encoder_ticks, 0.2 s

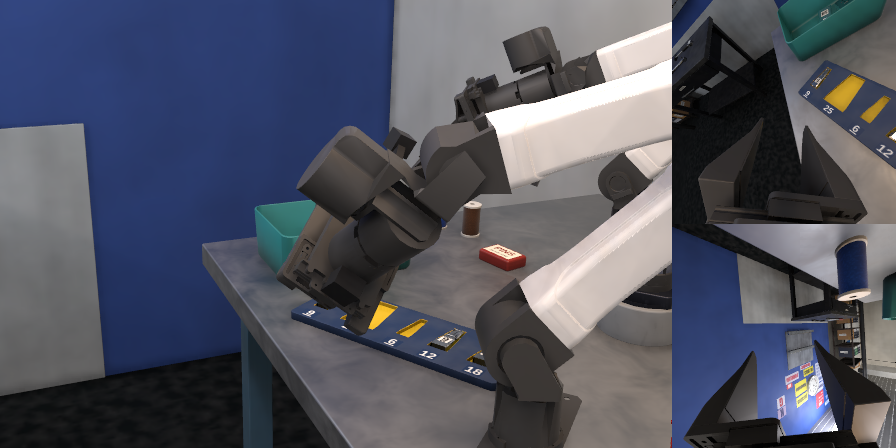R joints -3 -40 156 0 82 -10, 359 -299 110, 90 10 -43, -15 98 -10, 75. L joints -26 -45 154 34 51 92, 297 260 128, 70 -35 -62, -71 -38 -60, 52. Camera -82 981 453, 43 -84 -34, -89 -46 2
2013,1597,3819,2046,2977,1930,75,1749,1532,3798,2434,2633,3091,52

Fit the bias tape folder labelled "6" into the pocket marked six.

2013,1597,3819,2046,2977,1930,75,1880,1592,3741,2466,2744,3129,52
